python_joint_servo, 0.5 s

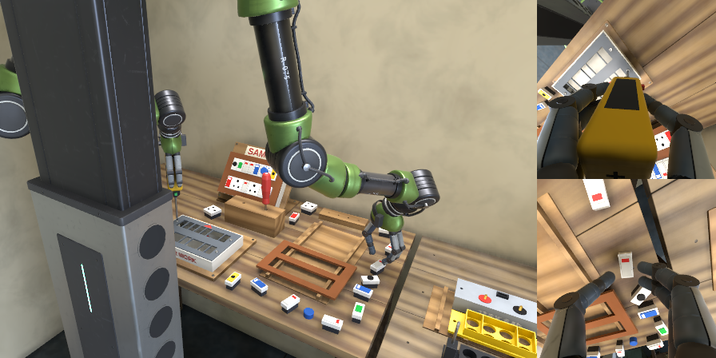R joints 42 5 72 37 -94 65, 400 -422 62, 0 0 -100, -34 -94 0, 31, tips 0 -24 145, 12 23 146, -12 23 146. L joints -34 -35 128 -37 -85 -99, 257 172 190, -2 -4 -100, 70 71 -4, 35, tips 0 24 143, 12 -28 146, -12 -27 146. Torso joints 825. Base. Camera -527 -574 676, 80 44 -41, 49 -87 3
right.servo_j([0.734, 0.095, 1.255, 0.639, -1.640, 1.137])
right.gripper.move(0.031)
right.move_thumb(0.000, -0.024, 0.145)
right.move_index(0.012, 0.023, 0.146)
right.move_middle(-0.012, 0.023, 0.146)
left.servo_j([-0.597, -0.612, 2.226, -0.644, -1.485, -1.729])
left.gripper.move(0.035)
left.move_thumb(0.000, 0.024, 0.143)
left.move_index(0.012, -0.028, 0.146)
left.move_middle(-0.012, -0.027, 0.146)
torso.move(0.825)
base.move(0.000, 0.000, 0.000)

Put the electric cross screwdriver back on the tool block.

right.servo_j([0.736, 0.096, 1.254, 0.639, -1.641, 1.135])
right.move_thumb(0.000, -0.025, 0.145)
left.servo_j([-0.620, -0.535, 2.277, -0.643, -1.528, -1.896])
left.gripper.move(0.020)
left.move_thumb(0.000, -0.010, 0.126)
left.move_index(0.012, 0.004, 0.134)
left.move_middle(-0.012, 0.004, 0.135)
